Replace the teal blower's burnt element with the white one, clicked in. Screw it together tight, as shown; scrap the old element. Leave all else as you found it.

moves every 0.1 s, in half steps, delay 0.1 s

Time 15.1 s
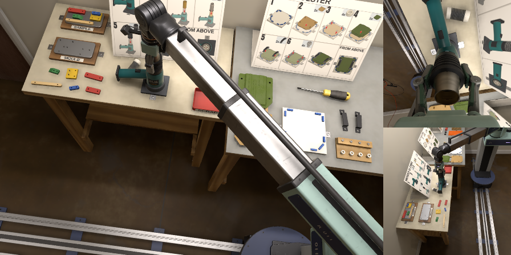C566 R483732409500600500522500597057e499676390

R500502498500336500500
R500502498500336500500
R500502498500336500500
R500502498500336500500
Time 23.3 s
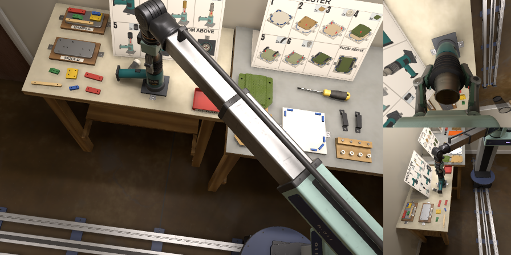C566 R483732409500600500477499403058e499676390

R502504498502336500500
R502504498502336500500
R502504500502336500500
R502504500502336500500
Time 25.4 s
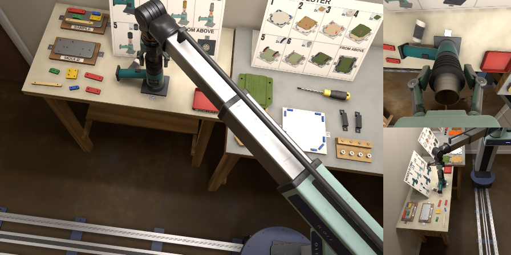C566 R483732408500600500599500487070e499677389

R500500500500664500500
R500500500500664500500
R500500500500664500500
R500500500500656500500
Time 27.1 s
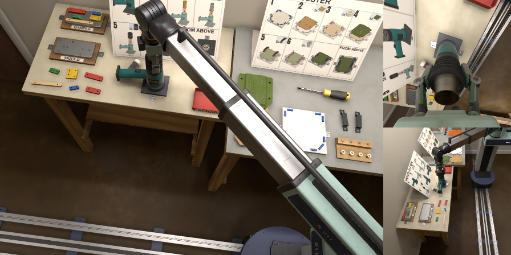C566 R483732409500600500532500405057e499676389

R500496498500336500490
R500496498500336500500
R500496498500336498500
R500496498500336498500
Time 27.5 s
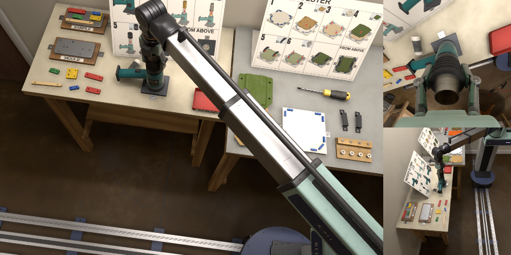C566 R483732409500600500594500466057e500676390

R500496498500344500500
R502498498498384500500
hold
R502498498500472500500
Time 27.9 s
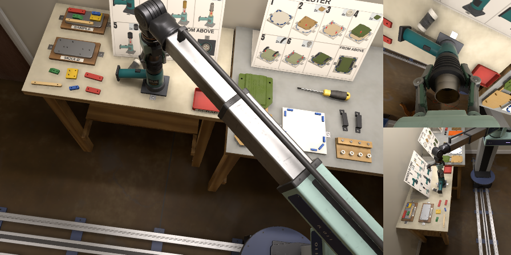C566 R483731409500600500591500542057e499676390

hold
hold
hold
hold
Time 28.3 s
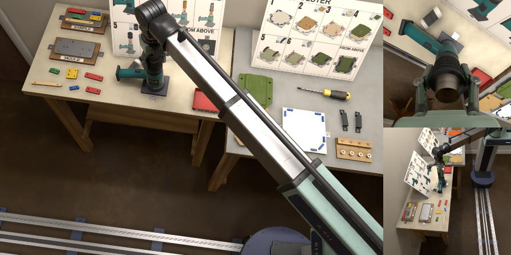C566 R483731408500600500588500548057e500676389

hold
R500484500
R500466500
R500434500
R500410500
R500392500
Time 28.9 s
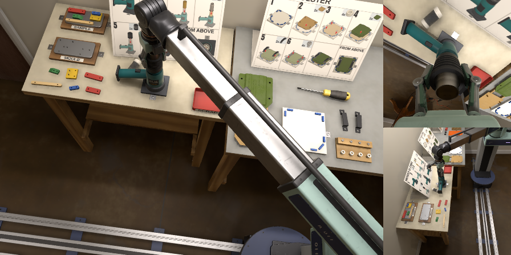C566 R483727408500600500588500548058e499672389

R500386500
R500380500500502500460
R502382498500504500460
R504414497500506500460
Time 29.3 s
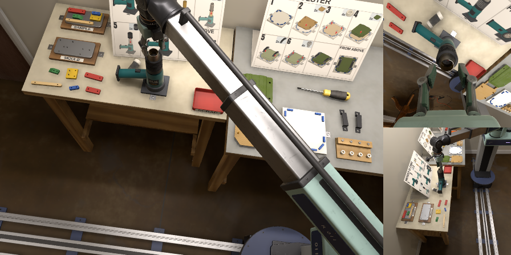C566 R483709408500600500588500548047e499656390

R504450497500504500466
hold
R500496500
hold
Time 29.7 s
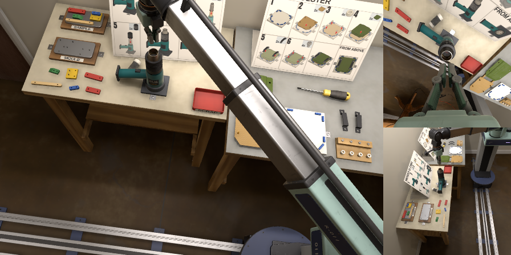C566 R484698408500600501589500546000e500647389

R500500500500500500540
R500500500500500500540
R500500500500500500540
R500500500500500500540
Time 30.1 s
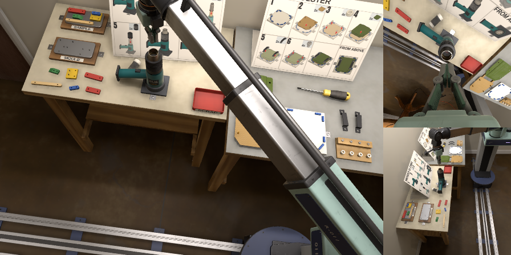C566 R484698408500600501589500546007e500647389

R500500500500500500540
R500500500500500500532
hold
hold
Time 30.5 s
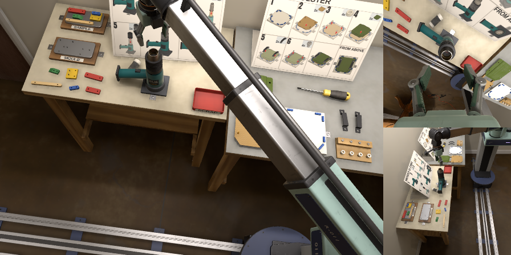C566 R484698408500600501589500546080e500647389

hold
R500510500500506500500
R500524500500514500500
R498542500500536500500
R498552502500562500500
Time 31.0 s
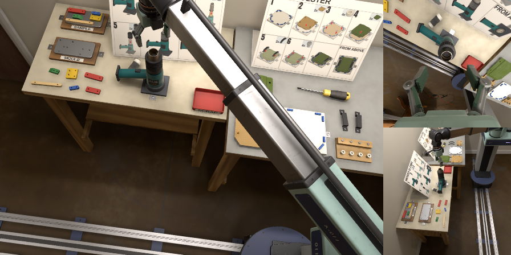C566 R484700408500600500591500542080e500648389

R498558502500584500500
R498560502500594500500
R498562502500598500500
R498560500500598500500
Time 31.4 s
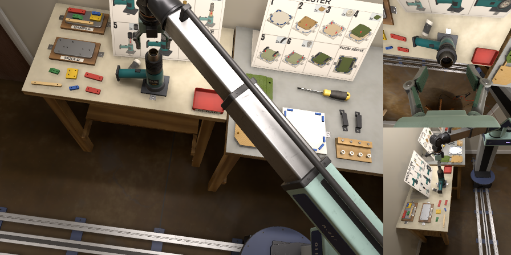C566 R483709408500600500600500500080e499655389

R498562500500600500500
R500562500500600500500
R500564500500590500500
R500570500500576500500
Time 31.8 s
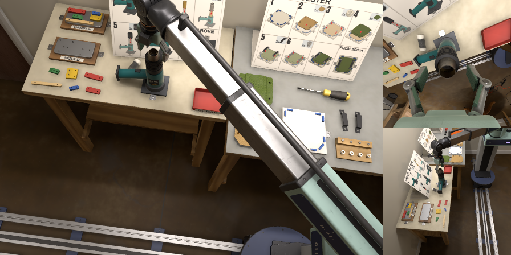C566 R483719408500600500585500448080e499664390

R500568500500552500500
R500560500500530500500
R500544500
hold
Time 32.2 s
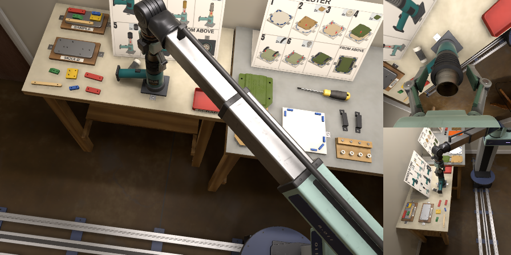C566 R483730408501600500567500426080e499674390

R500510500
hold
hold
hold
R500500500500500500460
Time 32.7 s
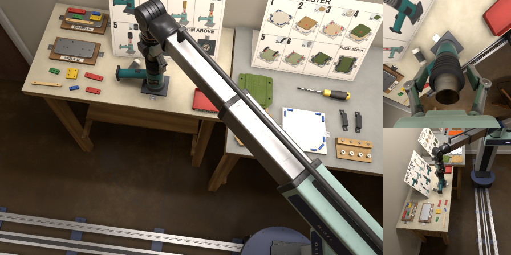C566 R483732408500600500566500425080e499676390

R500500500500500500460
R500500500500500500460
R500500500500500500460
R500500500500500500460
R502500500500500500490
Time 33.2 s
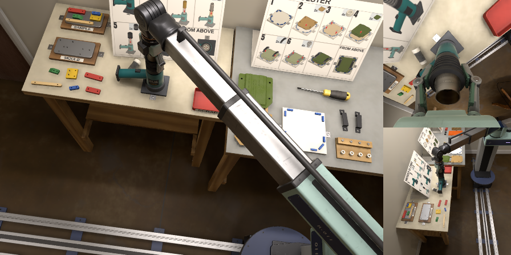C566 R483732409500600500566500425058e499676390

R500500500500484500490
R500496500500440500490
R500494500500392500500
R500494500500356500500
